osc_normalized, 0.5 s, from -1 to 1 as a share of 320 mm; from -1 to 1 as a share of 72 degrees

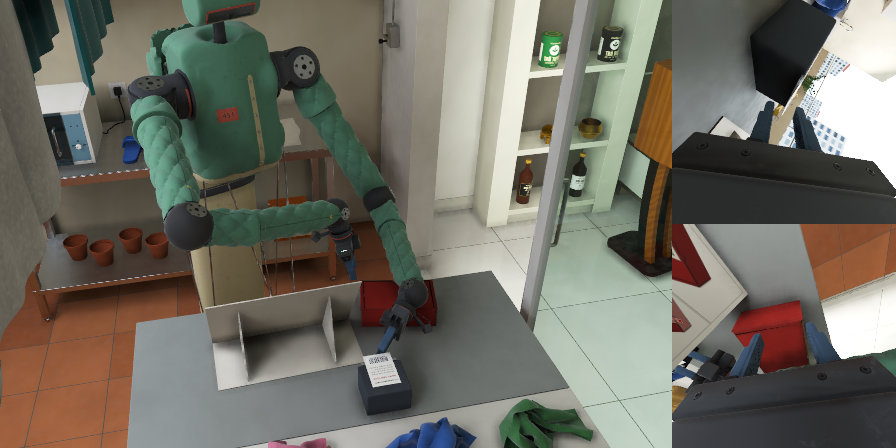R 565 145 913, 21 17 -96, -82 56 -8, 60. L 849 48 858, 43 -86 -27, 33 -13 94, 28. Base. Camera 1891 -748 2138, -71 44 -55, 54 84 -2

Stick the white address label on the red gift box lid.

[0.000, 0.000, 0.000, 0.000, 0.000, 0.000, -0.08, 0.021, -0.038, 0.000, 0.000, 0.005, -0.001, 0.49, 0.000, 0.000, 0.000]
